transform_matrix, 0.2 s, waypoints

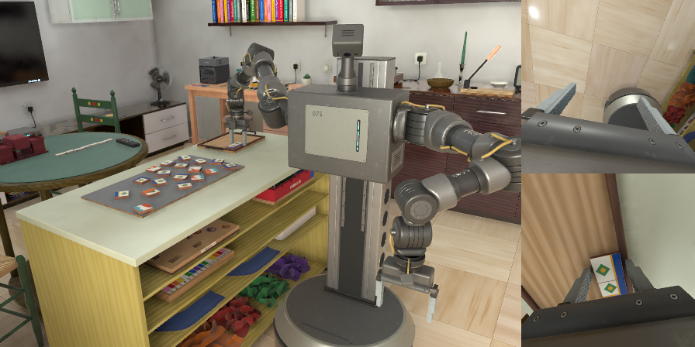R -282 -689 771, 0 0 -100, -2 100 0, 61. L 480 344 685, 0 0 -100, 0 -100 0, 110. Base. Camera 1416 557 1375, -78 -52 -34, -54 84 -3
right matrix: -1.000 -0.022 -0.001 -0.282 -0.022 1.000 0.001 -0.689 0.001 0.001 -1.000 0.771; gripper: 0.061
left matrix: 1.000 0.000 -0.001 0.480 0.000 -1.000 0.000 0.344 -0.001 0.000 -1.000 0.685; gripper: 0.110
base: 0.000 0.000 0.000

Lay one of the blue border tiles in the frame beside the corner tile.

right matrix: -1.000 -0.023 -0.001 -0.277 -0.023 1.000 0.001 -0.689 0.001 0.001 -1.000 0.779
left matrix: 1.000 0.000 -0.001 0.480 0.000 -1.000 0.000 0.344 -0.001 0.000 -1.000 0.686
